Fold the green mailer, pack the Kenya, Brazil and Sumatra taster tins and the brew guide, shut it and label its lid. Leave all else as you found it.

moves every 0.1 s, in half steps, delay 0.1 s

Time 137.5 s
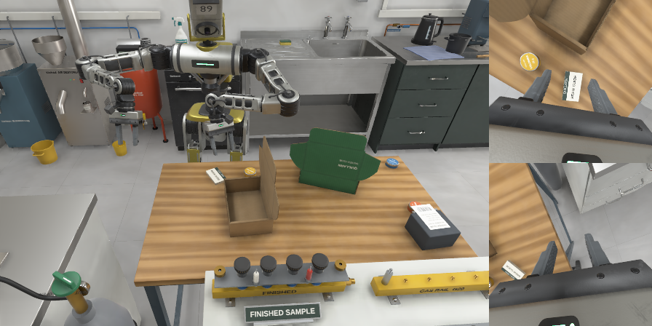C537 R383668495497593464400500510050e332619563 L471691510517593468412500453066e530637513

L439586559500492502500e421566508
L464552537500496502500
L487518514
hold
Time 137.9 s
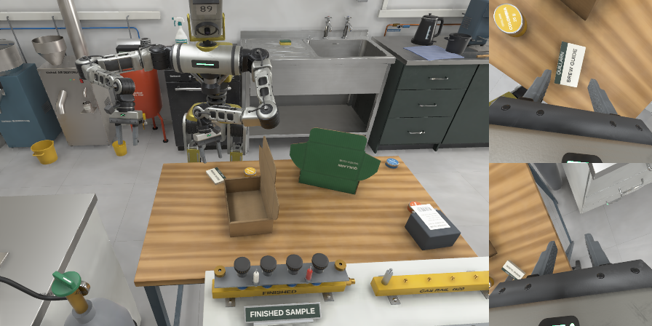C537 R383668495497593464400500510050e332619563 L461705519519593469414500448066e519646514

hold
hold
hold
L508534489500498500519
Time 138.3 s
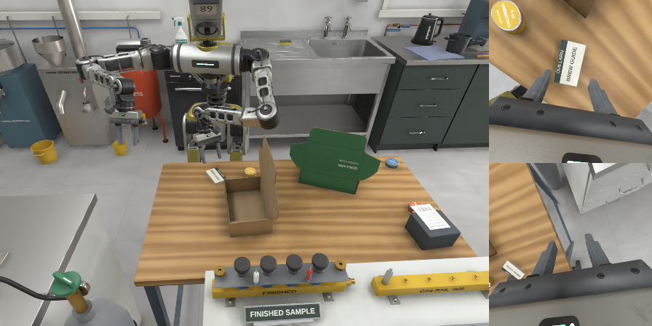C537 R383668495497593464400500510050e332619563 L461705519518593469414500448066e519646514

L514568481
L515574479
L512558482
L509542488
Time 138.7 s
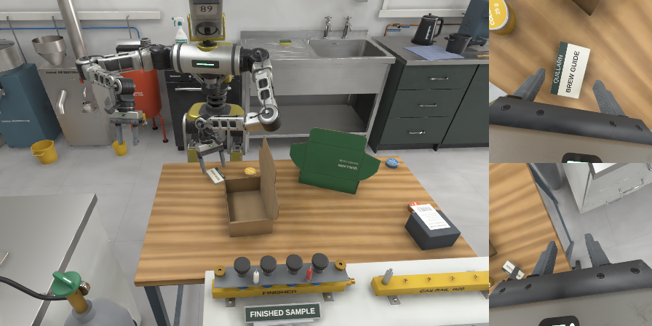C537 R383668495497593464400500510050e332619563 L464719515519593470415500448085e522651517

L506528491e502502502
L503514495
L500504498
L500500500
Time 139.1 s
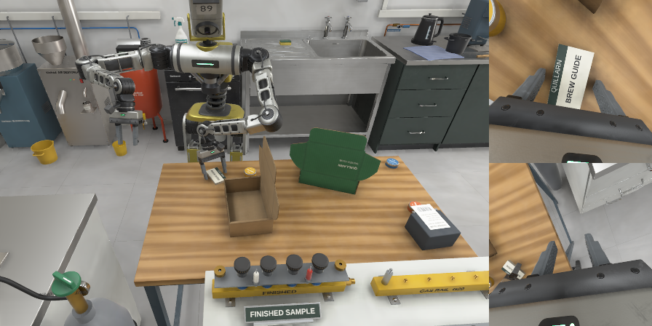C537 R383668495497593464400500510050e332618563 L464723514519593469415500448085e522651517

hold
L500500500500500500470
hold
hold
L500500500500500500495
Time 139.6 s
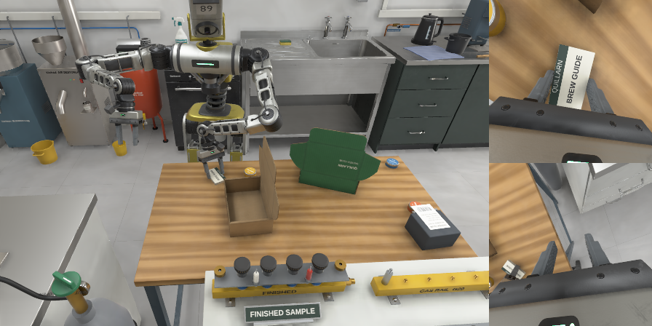C537 R383668495497593464400500510050e332618563 L464723514518593469415500448057e522651517

L500490500
L503446495
L507400485500502500500
L520378474500504498500e531434478
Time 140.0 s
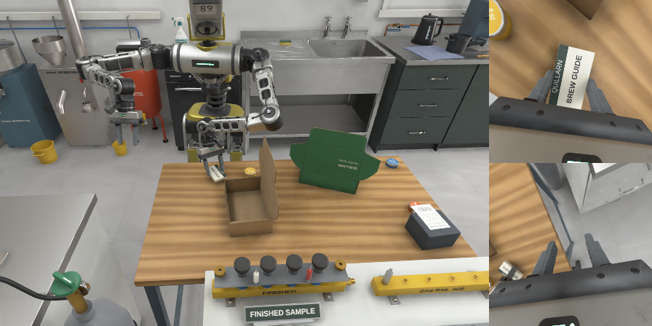C537 R383668495497593464400500510050e332618563 L465712513518593469414499448057e525647515

L530380463500506498500e541424480
L541382462500508500500e553424491
L548386467500510500500e561426501
L557388473500510498500
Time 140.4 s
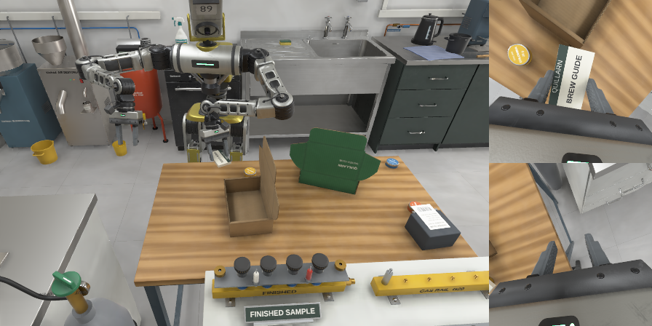C537 R384668495497593464400500510050e332618563 L473686505516593468412499453057e536630513

L566392479500510498500
L572396487500512500500
L579400492500512500500
L588406498500512498500
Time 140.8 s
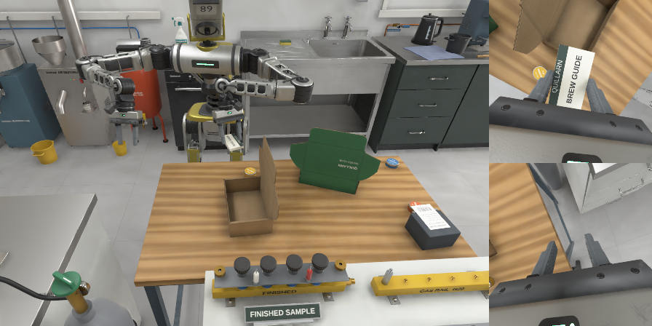C537 R384668495497593464400500510050e332619563 L488664502513593467408499461057e553618521

L594414501500514498500
L600422509500516500500
L605430514500516500500
L610442519500516498500
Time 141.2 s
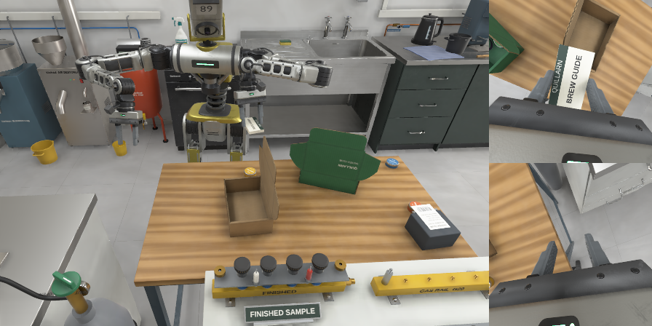C537 R384668495497593464400500510050e332619563 L510646504509593466404499472057e572612541

L616452522500516498500
L619464525500516498500
L622478530500518500500
L622494532500518500500
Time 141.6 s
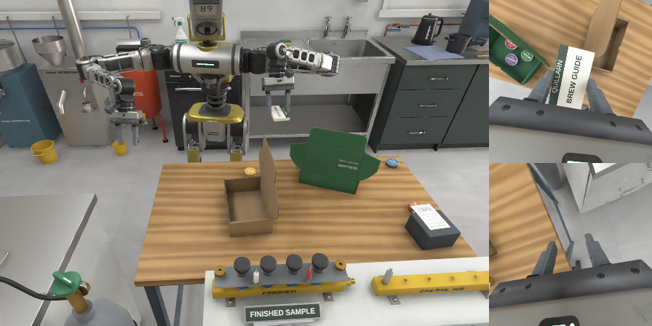C537 R384668495497593464400500510050e332619563 L535639509505593465401499485057e584614571

Re502500500 L622508534500518498500e505524644
L619526535500518498500e489526631
L615544534500516498500e480524614
L608562533500514498500e475520599
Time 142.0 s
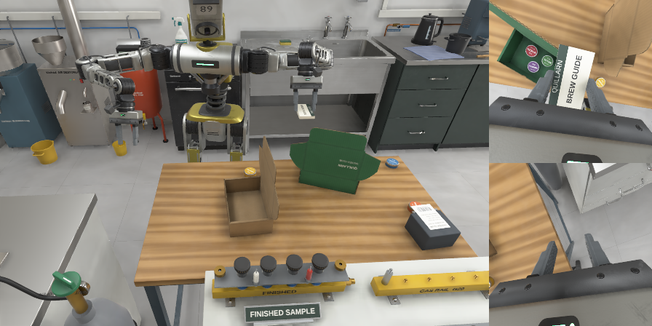C537 R384668495497593464400500510050e332618563 L560644517500593465400499497057e583618599

L598574531498514498500e473516582
L588588527500514498500e476512564
L579598525500512498500e481508543
L567606520500510500500e486510528
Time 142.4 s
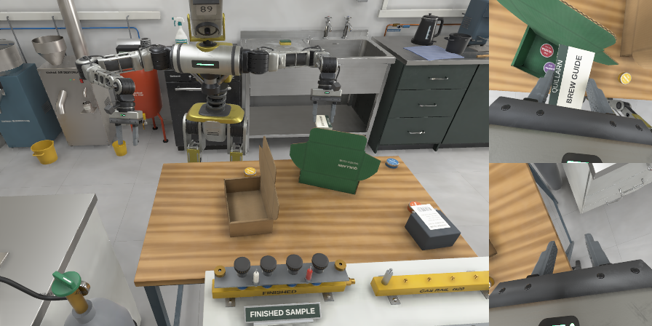C537 R383668495497593464400500510050e332619563 L579662523497593464400500507057e578621614

L558610516500508500500e491514514
L551616511500508498500e497514504
L541612509500506498500e501514494
L523572505e504506493
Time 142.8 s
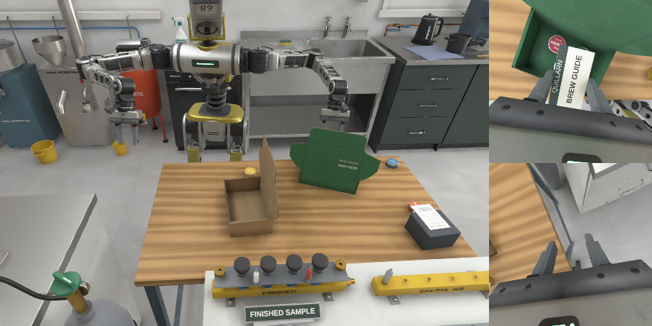C537 R384668495497593464400500510050e332618563 L591687526495593465401500512057e577624615

hold
hold
hold
L500500500
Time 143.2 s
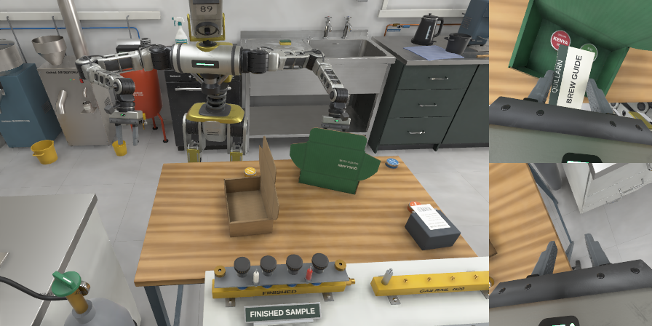C537 R384668495497593464400500510050e332618563 L592690526496593465401500512057e577624614

hold
L497514483
L495542456
L492566441
L491578445e523502429
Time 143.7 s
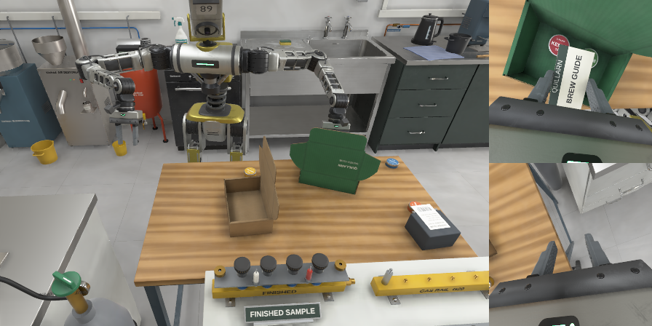C537 R384668495497593464400500510050e332618563 L590698518495594465401500513057e581624605

L494576462e517502438
L497568483e513490448
L501556496e509482457
L502542502e507480467
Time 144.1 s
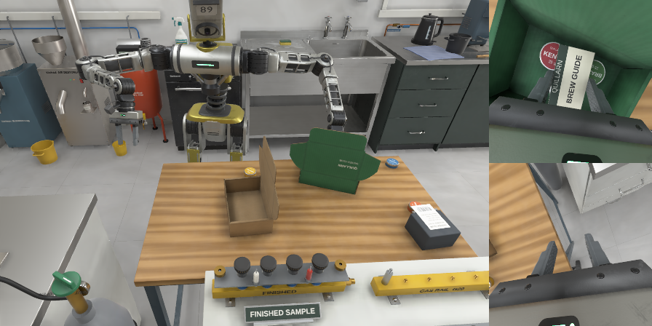C537 R384668495497593464400500510050e332618563 L590712513495593465401500512057e584623593

L500526502e503490474
Le502494492
L500500498
hold
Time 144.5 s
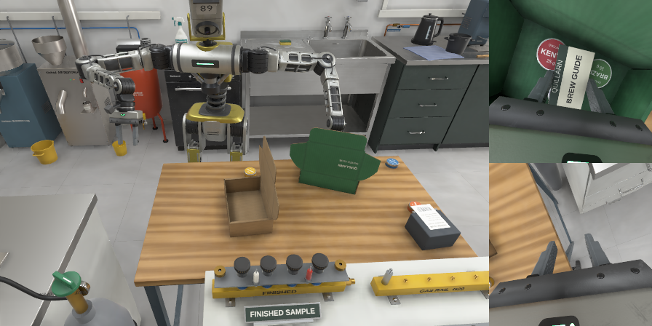C537 R383669495497593465400500510050e332619563 L590716513496593465401500512057e584621590

hold
L500498500500500500511
hold
hold
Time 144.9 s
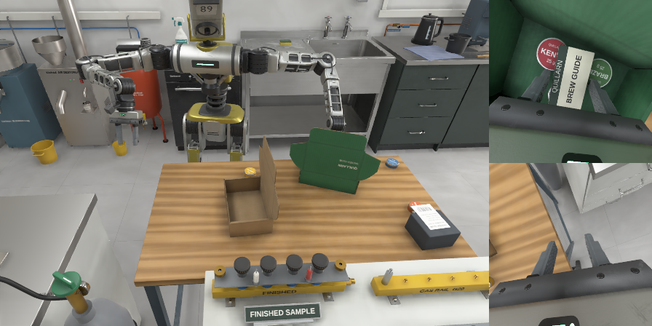C537 R383668495497593464400500510050e332618563 L590716513496593465401500512068e584621590

hold
L498474500
L498424500e495486542
L489386502e492482558
L474380507e488490557
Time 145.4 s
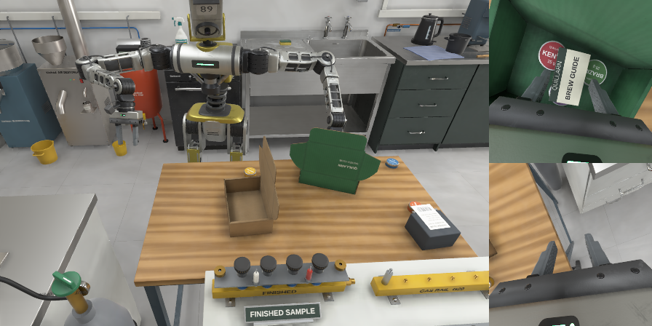C537 R384668495497593464400500510050e332618563 L589705513496593465401500512068e583619597

L456386507
L440390506
L426398503
L418404499e498500510
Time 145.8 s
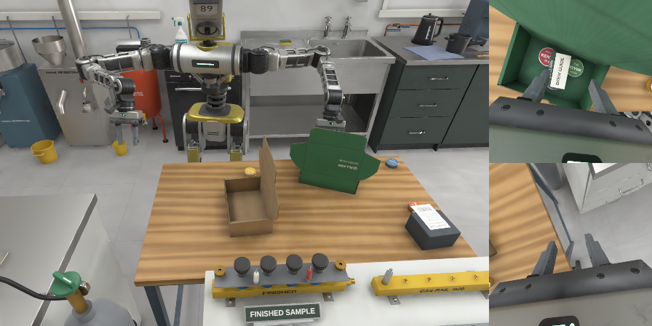C537 R384668495497593464400500510050e332618563 L579681515496593465401500512068e581617606

L411410496e504504493
L406414490500498502500e509502469
L399424485e515500450
L396432480
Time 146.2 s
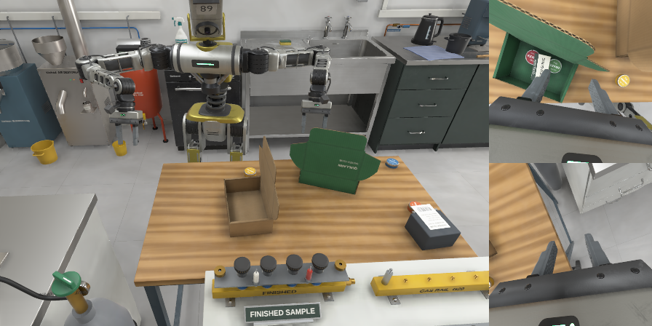C537 R384668495497593464400500510050e332618563 L560662513496593464401500511068e583617600

L392440477
L387450474
L383462471
L380472467500498500500
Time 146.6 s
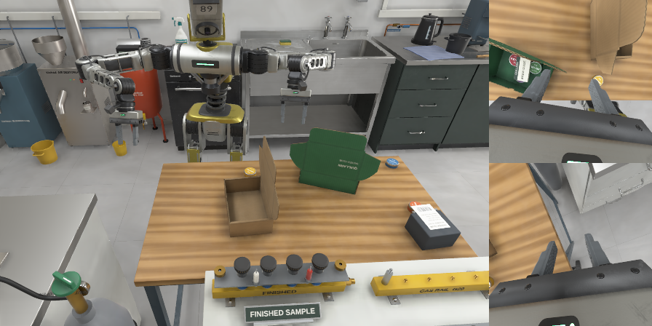C537 R384668495497593464400500510050e332618563 L537649508496593464401500511068e585615577

L381486463
L382500459e453480355
L382516457
L387528456
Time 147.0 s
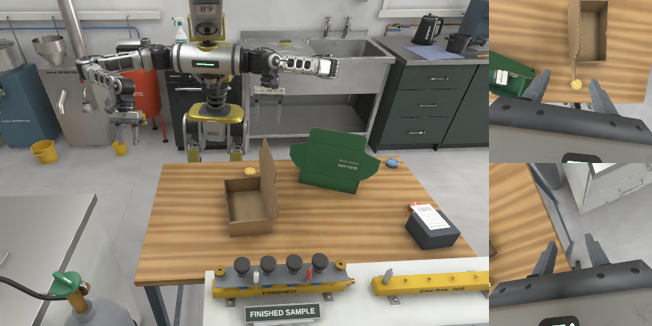C537 R384668495496593464400500510050e332618563 L512647500497593464401501510068e575611546

L391546457
L397560456
L405572456500500502500
L415582456
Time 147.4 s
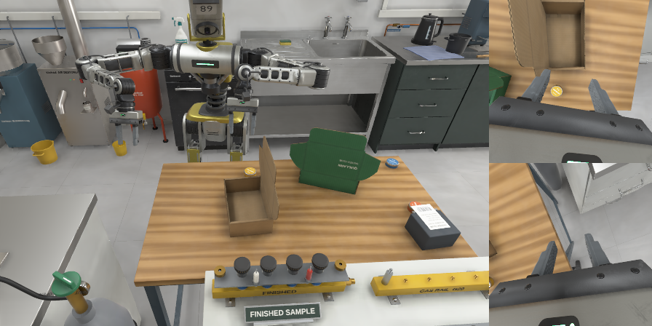C537 R383668495497593464400500510050e332618563 L489658491497593465401501510068e558615525

L438568464e445526460
Re500500500 L471536482
hold
hold
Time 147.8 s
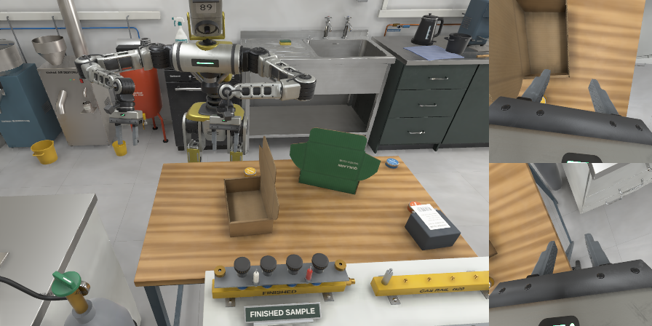C537 R383669495497593465400500510050e332618563 L478669485497593465401500510068e551619519

hold
L500500500
hold
B500500496
B500500489
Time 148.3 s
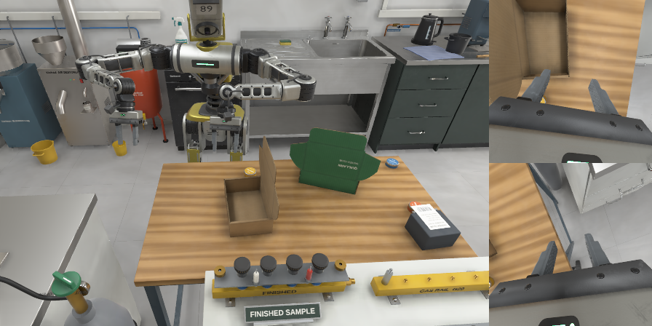C537 R383668495497593464400500510050e332618563 L478669485496593464401500510068e550619519

B500500481
B500500473
R498500502 L498500500 B500500466
B500500459
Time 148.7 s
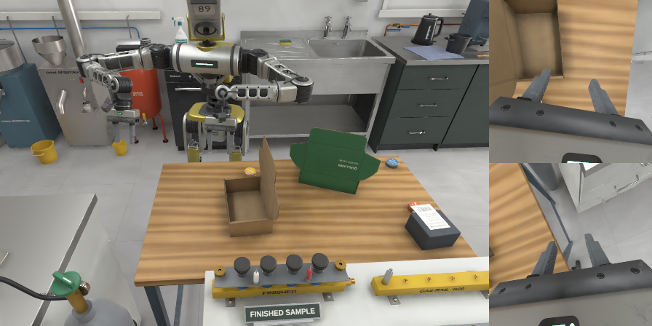C537 R377668500494593465401500516050e329618573 L471669484494593465401500517068e544619512

B500500452
B500500446
R500500500500502500500 B500500440
L498500502 B500500434
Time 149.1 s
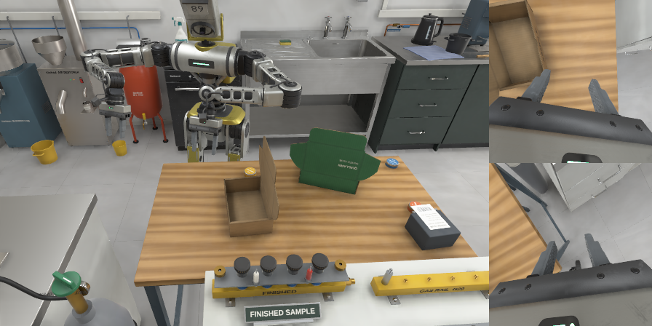C537 R363668513489593466405500530050e326618593 L453669483489593466405500531068e529619499

B500500429
B500500426
R500500502 B500500423
B500500419
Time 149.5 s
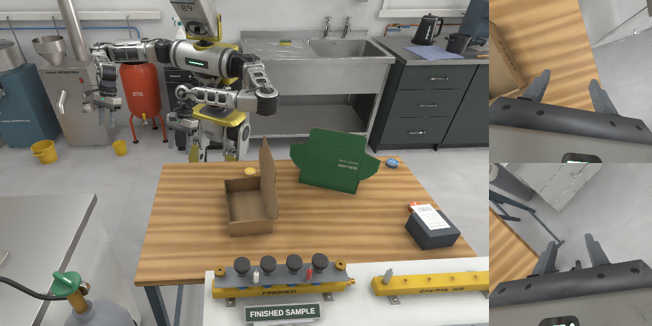C537 R346668534482593469414500551050e328618622 L428669487482593469414500550068e505619486

L500500500 B500500417
B500500416
B500500415
R500500500 B500500415
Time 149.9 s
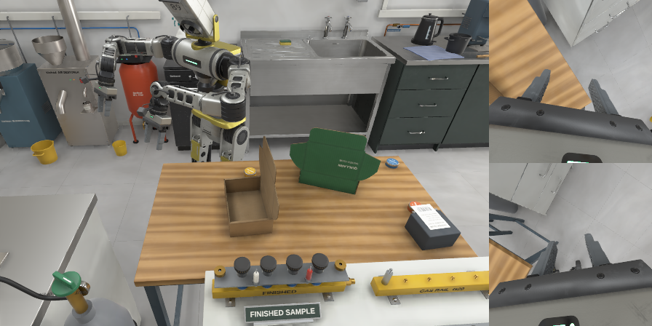C537 R333668564475593474429500570050e338618653 L401669497475593475429500570068e475619477

B500500416
B500500418
B500500420
B500500423
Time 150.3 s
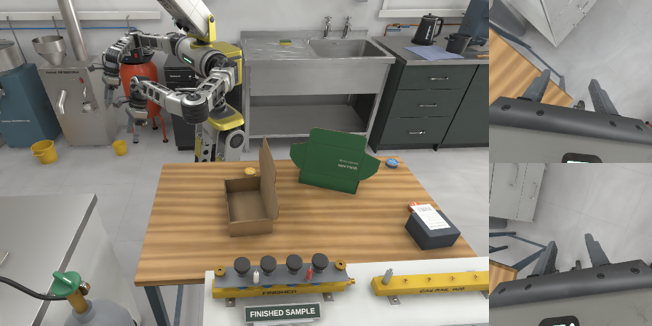C537 R328668595469593481449500586050e354618681 L377669514470593481448500586068e444619476

B500500427
B500500432
B500500437
B500500442
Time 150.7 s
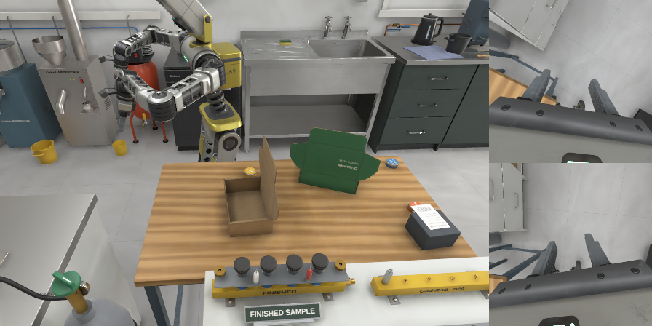C537 R330668623466593488468500595050e373618700 L361669533466593488468500595068e419619482

B500500448
L500500498 B500500454
R498500498 B500500461
B500500469
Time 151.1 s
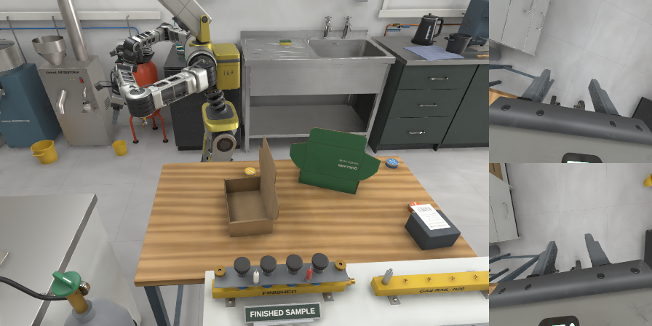C537 R335668641465593494483500598050e388618710 L352669548465593494482500598068e403619488

B500500477
B500500484
R500500498500498500500 L502500498 B500500492
B498500498
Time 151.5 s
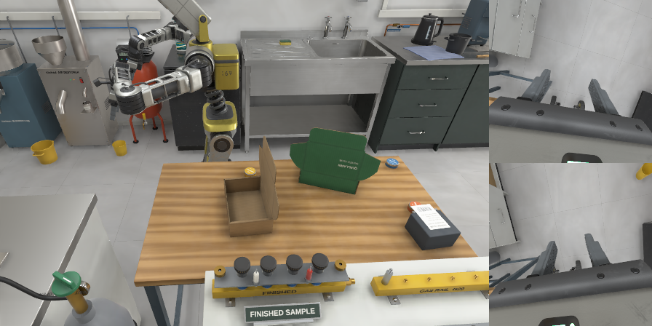C537 R338668649464593496489500599050e393618714 L349669554464593496489500599068e397619491

L500500498 B493500500
B487500500
B479500500
B472500500
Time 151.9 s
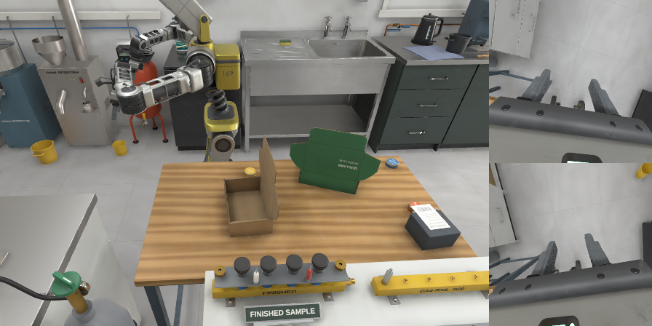C537 R342669649465593496488500599050e398618714 L352669555465593496489500599068e403619491

B466500500
B461500500
B455500500
B449500501
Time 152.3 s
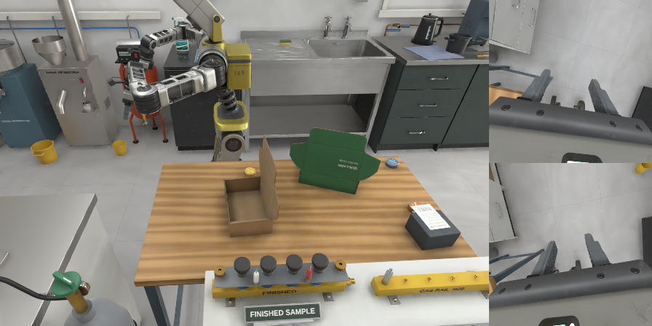C537 R357669651465593496488500599050e415618716 L368669556465593496489500599068e419619493

B444500501
B440500500
B436500500
B433500500
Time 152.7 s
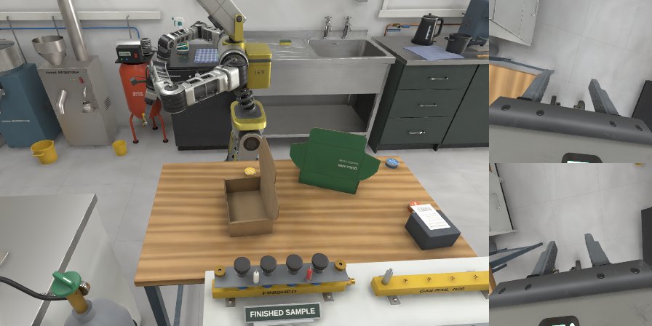C537 R381668653465593496488500599050e440618719 L392669559465593496489500599068e445619496

B431500501
B429500501
B427500500
B426500500
